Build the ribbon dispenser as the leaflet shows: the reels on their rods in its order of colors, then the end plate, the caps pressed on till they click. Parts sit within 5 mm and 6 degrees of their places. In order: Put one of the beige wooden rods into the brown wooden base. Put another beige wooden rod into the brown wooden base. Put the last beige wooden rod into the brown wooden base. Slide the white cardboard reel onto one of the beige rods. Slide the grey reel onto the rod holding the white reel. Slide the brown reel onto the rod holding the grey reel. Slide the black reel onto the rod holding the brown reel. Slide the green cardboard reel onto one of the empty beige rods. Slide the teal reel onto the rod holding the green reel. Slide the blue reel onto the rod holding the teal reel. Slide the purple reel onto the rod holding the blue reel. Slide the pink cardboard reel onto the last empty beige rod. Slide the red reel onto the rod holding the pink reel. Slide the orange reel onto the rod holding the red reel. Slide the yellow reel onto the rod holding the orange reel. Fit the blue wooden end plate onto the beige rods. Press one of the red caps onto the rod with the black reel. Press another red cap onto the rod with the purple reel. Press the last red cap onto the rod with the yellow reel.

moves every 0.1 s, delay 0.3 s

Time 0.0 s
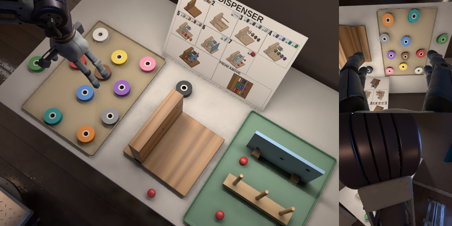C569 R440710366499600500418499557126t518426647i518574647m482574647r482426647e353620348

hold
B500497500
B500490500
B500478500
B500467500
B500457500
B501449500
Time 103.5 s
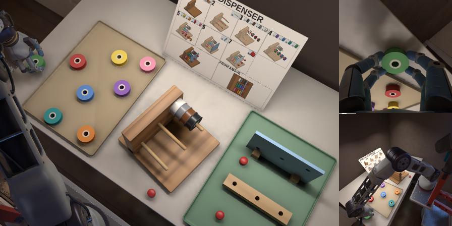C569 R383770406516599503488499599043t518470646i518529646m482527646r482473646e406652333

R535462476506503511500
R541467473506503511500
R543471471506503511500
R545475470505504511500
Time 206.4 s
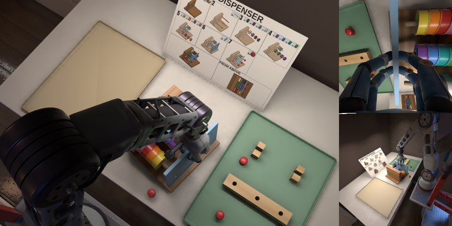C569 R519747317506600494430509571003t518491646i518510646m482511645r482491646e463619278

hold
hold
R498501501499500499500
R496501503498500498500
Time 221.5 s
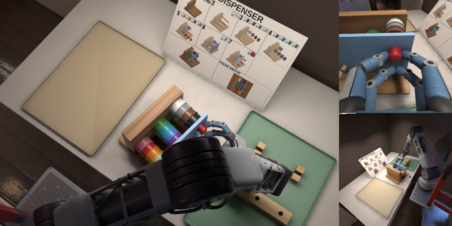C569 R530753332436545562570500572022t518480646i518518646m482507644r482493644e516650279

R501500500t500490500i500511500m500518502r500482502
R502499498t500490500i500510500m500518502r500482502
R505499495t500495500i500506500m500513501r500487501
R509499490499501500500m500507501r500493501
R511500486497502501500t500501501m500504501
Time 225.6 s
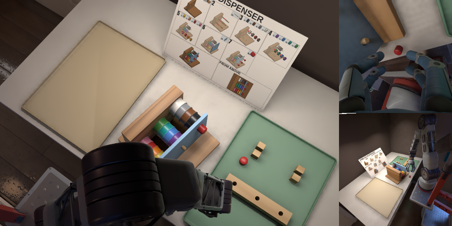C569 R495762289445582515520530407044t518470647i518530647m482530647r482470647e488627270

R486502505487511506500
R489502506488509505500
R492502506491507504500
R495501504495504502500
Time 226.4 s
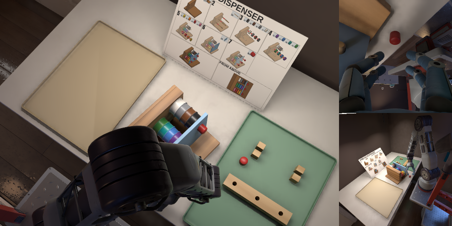C569 R485763291437577505493501400044t518470647i518530647m482530647r482470647e490629276

R500512500t500505500i500495500m500495500r500505500
R500519500
R500522500t500505500i500495500m500495500r500505500
R500519500t500505500i500495500m500495500r500505500
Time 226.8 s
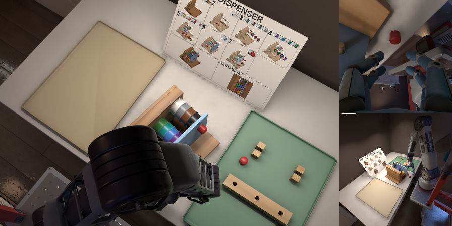C569 R485765291436577505492500400042t518471647i518529647m482529647r482471647e492630277

R500512500t500505500i500495500m500495500r500505500
R500506499t500505500i500495500m500495500r500505500
Rt500505500i500495500m500495500r500505500
R500500500t500505500i500495500m500495500r500505500
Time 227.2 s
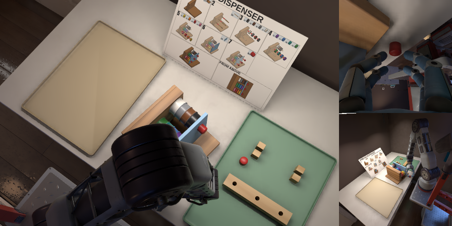C569 R485772291436577505492500400031t518477646i518524646m482524647r482476647e498634279

Rt500499500i500501500m500495500r500505500
Ri500500499m500495500r500505500
Rm500495500r500505500
R500499500t500504499i500495499m500497499r500503499
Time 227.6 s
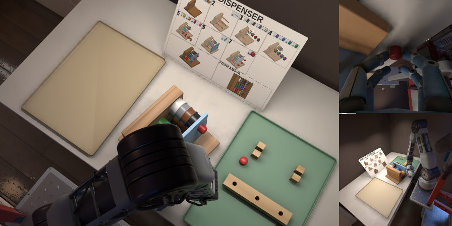C569 R485774291436577505492500400022t518482647i518520647m482518647r482482647e499635279

R500496500t500511497i500486496m500489495r500511495
R500491500t500517494i500478492m500481491r500518491
R501485499501498500500i500477490m500483491r500517491
R503480498504496499500i500479492m500489495r500511495
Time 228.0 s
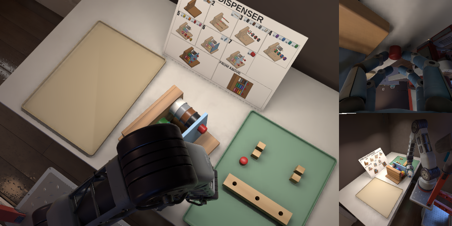C569 R485773291436577505492500400024t518480647i518520646m482513646r482487646e499635279

R506481497507493497500t500512496i500483494m500492497r500508497
R508485497510491495500t500511496i500485495m500494498r500506498
R510491497511488495500t500510496i500486495m500495498r500505498
R512494497512487494500t500508497i500488496m500497499r500504499
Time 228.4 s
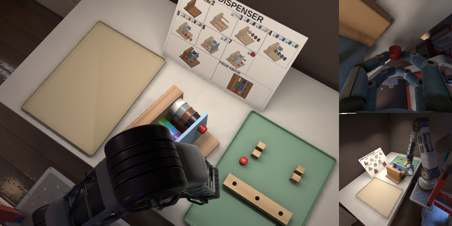C569 R486768291437577505495503400018t518483646i518518646m482505643r482494643e494631277

R514496498513486494500t500507497i500489496m500498499r500502499
R514496498514486494500t501507498i500490497m500499500
R514498499513486494500t501506498i500491498m500499500r500501500
R514498499513486494500
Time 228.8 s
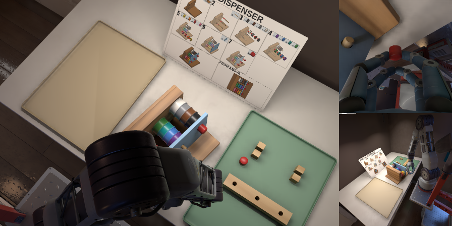C569 R490764290442581508511518402019t518483647i518518646m482506644r482494644e488628274

R515498500513486494500r500501500
R515498501513487494500i500492497m500500499r500500499
R515499501513487493500t499505498m500501500r500499500
R514499501513486493500i500493497
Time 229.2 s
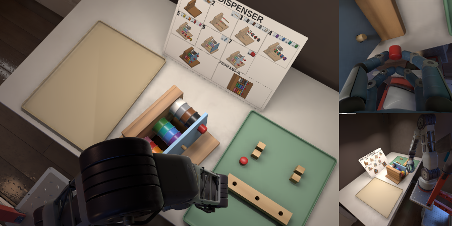C569 R496762289447584513533534412020t519483647i518519647m482507644r482493644e487627271

R514499501513486494500i500492497r500501500
R514500501513486494500t500507498i500490497m500498499r500503499
R515500501514487494500t500508497i500488496m500496498r500504498
R514500502514487494500
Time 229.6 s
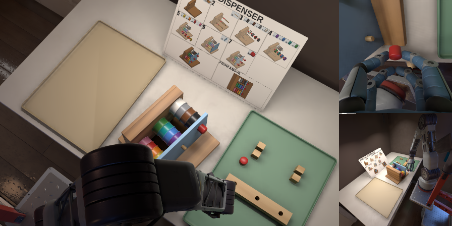C569 R502762290451585519552546428020t518482647i518519646m482508644r482492644e487626269

R514500502513487494500r500503499
R514500503513486494500m500497499
R515500503513486494500r500503499
R514500503513486494500
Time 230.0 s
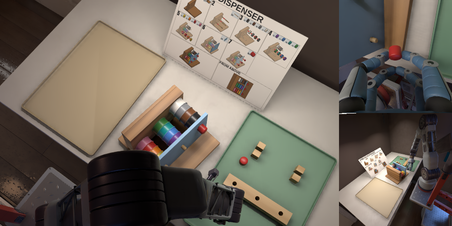C569 R508762291454585527568553450020t518483646i518518646m482507644r482494644e489627267

R514500504513487494500
R514500505513487494500
R514500505514486494500
R513501506514486494500
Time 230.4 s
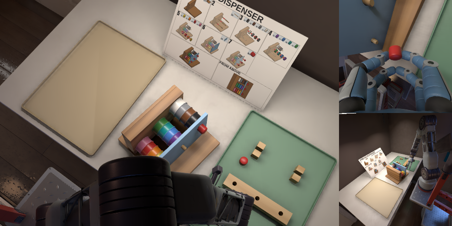C569 R515761292456583534582553478019t518483646i518518646m482507644r482494644e494630265

R513501507513487493500
R512500508513487494500
R512500508513486494500
R511500509513486494500
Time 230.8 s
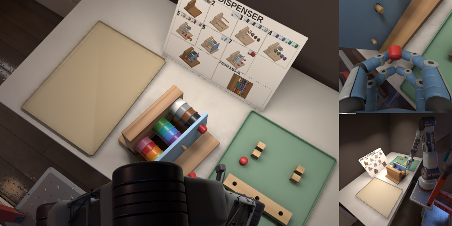C569 R520761295455580541588548502019t518483646i518518646m482507644r482494644e498632265

R509500511514487494500
R507500512514487494500
R505500513513486494500
R503499514513486494500
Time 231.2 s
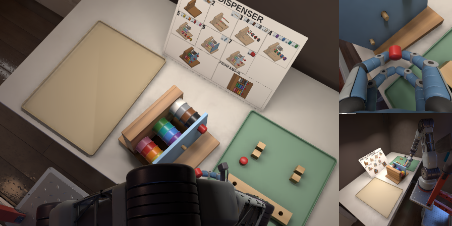C569 R525761298454576546589538527019t518483646i518518646m482507644r482494644e502635265

R501499514514487494500
R499498513514487494500
R497498512512488494500
R496499512511489495500
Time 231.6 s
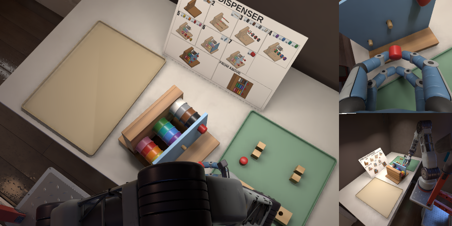C569 R527761304450570551583523550019t518483646i518518646m482507644r482494644e506639266

R497499508508492496500
R498499505505495498500
R499499502503498499500
R500501501501499500500
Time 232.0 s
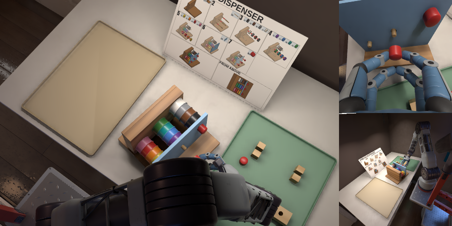C569 R526760310446564554573504568019t518483646i518518646m482507644r482494644e509641269

hold
R500500500
hold
R498500501
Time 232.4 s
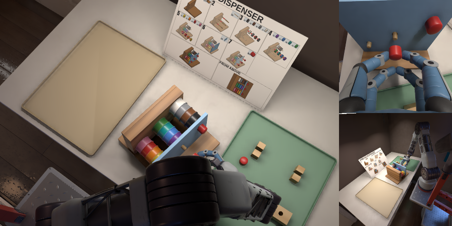C569 R525760310445563555571500570019t518483646i518518646m482507644r482494644e509641269

R496501503
R494502506501501501500
R492503509
R490503509501501501500
